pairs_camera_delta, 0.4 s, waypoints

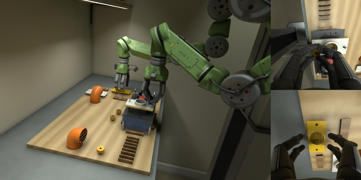R -82 -22 1106, -9 92 39, -26 35 -90, 67, tips 18 -41 146, 18 42 146, -18 42 146, -18 -42 147. L 69 40 738, -10 92 39, -95 -20 23, 0, tips 19 5 146, 18 -2 144, -18 -3 146, -18 3 146. Base. Camera 473, 10 -92 -39

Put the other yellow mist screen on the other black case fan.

R: position x=+0 y=+0 z=+0 grip=+1 thumb thumb_x=+0 thumb_y=-1 thumb_z=+0 index index_x=+0 index_y=+1 index_z=+0 middle middle_x=+0 middle_y=+0 middle_z=+0 ring ring_x=+0 ring_y=-1 ring_z=+0 | L: position x=+0 y=+4 z=+2 thumb thumb_x=+0 thumb_y=-14 thumb_z=-7 index index_x=+0 index_y=+17 index_z=-9 middle middle_x=+0 middle_y=+21 middle_z=-12 ring ring_x=+0 ring_y=-20 ring_z=-11 | base forward=+0 left=+0 turn_left=+0.0
